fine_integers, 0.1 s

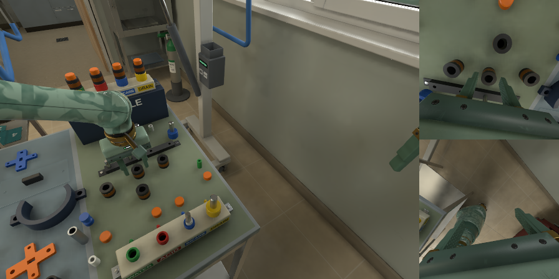R 405 -369 1079, 0 0 -100, -1 -100 0, 110. L 493 252 891, 0 0 -100, -58 81 0, 47. Base. Head 5 45. Camera 151 7 1364, 70 6 -71, 9 -100 0
40500,-36938,107883,31410,-91,-35,11000,49281,25232,89082,-9584,29893,-15,4651,0,0,0,865,7848

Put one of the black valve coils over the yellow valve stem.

40515,-36940,107878,31410,-91,-38,11000,49365,25220,87701,-9573,29883,-31,4651,-5,1,0,855,7850
